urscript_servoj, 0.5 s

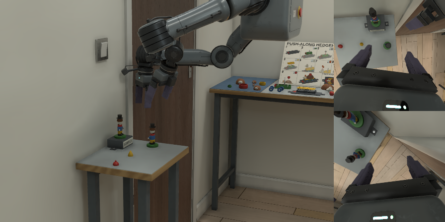R joints 32 -17 -9 62 -67 -97 -144, 527 26 149, 5 6 -100, 73 -68 0, 94. L joints 61 46 -83 126 -73 -45 -37, 406 146 206, 39 -12 -91, -27 -96 1, 94. Torso joints 558. Camera -435 2007 633, 38 -89 -23, -92 -40 0
servoj([0.5510, -0.2887, -0.1649, 1.0873, -1.1769, -1.6952, -2.5071]) # right
rq_move(0) # right
servoj([1.0589, 0.8112, -1.4506, 2.1953, -1.2816, -0.7861, -0.6427]) # left
rq_move(0) # left
set_torso([0.558])

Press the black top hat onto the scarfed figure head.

halt
